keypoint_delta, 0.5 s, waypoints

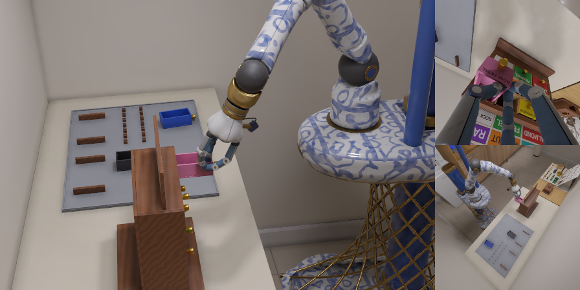R -49 845 1365, -44 90 -3, 12 2 -99, 0, tips 0 -9 146, 5 5 145, -6 5 145. Base. Camera 1871, -1 50 86, 100 3 0

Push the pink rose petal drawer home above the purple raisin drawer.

R482499497497500520502501481t500523485i477484480m523485481 B500500500
